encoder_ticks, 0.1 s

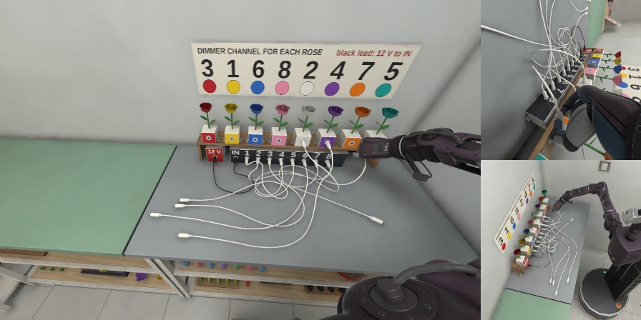R joints 39 106 -66 84 -27 26 49, 394 -600 131, 51 -54 -67, 59 79 -19, 3, tips 16 28 90, 15 48 91, 6 38 52, -8 36 47, -18 35 42. Torso joints 637. Base. Camera 126 -36 543, 67 -29 -68, -39 -92 0
2489,3250,1293,3006,1738,2348,2605,3,16,28,90,15,48,91,6,38,52,-8,36,47,-18,35,42,637,0,0,2048

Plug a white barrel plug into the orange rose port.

2494,3161,1363,2868,1683,2502,2557,0,16,41,84,18,36,84,6,38,52,-8,36,47,-18,35,43,637,0,0,2048
